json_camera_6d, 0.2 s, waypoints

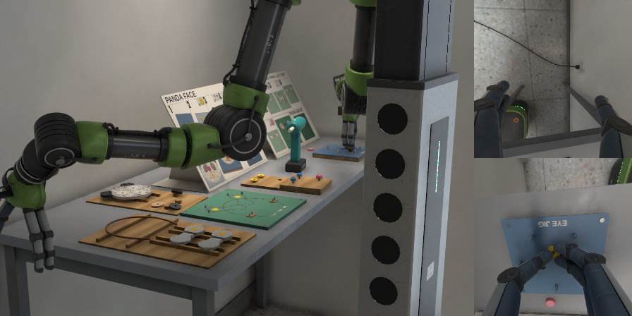R 398 -49 2222, 3 96 28, -43 27 -86, 1, tips 0 -9 145, 12 9 147, -12 9 147. L -404 170 1171, -17 97 19, -81 -24 53, 126, tips 0 75 145, 12 -74 147, -12 -74 147. Base. Camera 495, 0 -97 -23
{"right": {"position": [0.398, -0.049, 2.222], "rotation": [0.903, 0.097, -0.419, -0.430, 0.268, -0.862], "gripper": 0.001, "thumb": [0.000, -0.009, 0.145], "index": [0.012, 0.009, 0.147], "middle": [-0.012, 0.009, 0.147]}, "left": {"position": [-0.404, 0.170, 1.171], "rotation": [-0.555, 0.067, -0.829, -0.815, -0.242, 0.527], "gripper": 0.126, "thumb": [0.000, 0.075, 0.145], "index": [0.012, -0.074, 0.147], "middle": [-0.012, -0.074, 0.147]}, "base": [0.000, 0.000, 0.000]}

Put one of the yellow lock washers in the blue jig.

{"right": {"position": [0.399, -0.047, 2.220], "rotation": [0.903, 0.097, -0.419, -0.430, 0.268, -0.862], "gripper": 0.000, "thumb": [0.000, -0.003, 0.142], "index": [0.012, 0.004, 0.145], "middle": [-0.012, 0.004, 0.145]}, "left": {"position": [-0.404, 0.170, 1.171], "rotation": [-0.555, 0.067, -0.829, -0.815, -0.243, 0.526], "gripper": 0.126, "thumb": [0.000, 0.075, 0.145], "index": [0.012, -0.074, 0.147], "middle": [-0.012, -0.074, 0.147]}, "base": [0.000, 0.000, 0.000]}
